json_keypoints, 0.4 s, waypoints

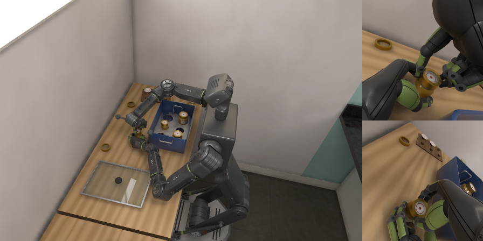R 505 -129 76, 0 -1 -100, -8 -100 1, 39, tips 15 17 124, 23 71 126, 6 71 125, -10 43 56, -22 42 51. L 507 -128 33, 19 -88 -44, -98 -21 0, 45, tips 15 -16 124, 24 -75 125, 6 -77 126, -10 -43 56, -22 -42 51. Base. Camera 88 1067 1348, 9 -73 -68, -98 -20 9
{"right": {"points": [505.4, -128.0, 196.1, 507.2, -99.8, 75.8, 502.5, -158.6, 76.5], "thumb": [15.4, 16.9, 124.4], "index": [23.2, 71.0, 125.8], "middle": [6.4, 70.6, 124.8], "ring": [-10.0, 43.1, 56.2], "little": [-21.8, 41.7, 51.2]}, "left": {"points": [484.1, -23.3, 86.3, 474.8, -135.3, 32.9, 538.7, -121.5, 32.9], "thumb": [15.0, -15.9, 124.3], "index": [23.6, -75.3, 125.4], "middle": [6.4, -77.2, 125.5], "ring": [-10.0, -42.9, 56.0], "little": [-22.0, -42.1, 51.1]}, "base": [0.0, 0.0, 0.000]}

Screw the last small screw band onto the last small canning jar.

{"right": {"points": [505.5, -127.5, 204.0, 500.4, -106.5, 83.9, 511.2, -149.2, 84.1], "thumb": [18.5, 48.0, 116.3], "index": [21.8, 54.7, 121.3], "middle": [5.7, 55.3, 119.8], "ring": [-10.3, 42.6, 55.7], "little": [-21.3, 41.3, 51.6]}, "left": {"points": [484.1, -21.1, 87.6, 464.5, -137.3, 38.7, 549.5, -119.1, 38.5], "thumb": [15.0, -6.0, 124.2], "index": [23.8, -87.4, 125.5], "middle": [6.5, -87.7, 125.6], "ring": [-10.0, -40.9, 62.0], "little": [-21.0, -40.1, 56.1]}, "base": [-0.1, 0.0, 0.000]}
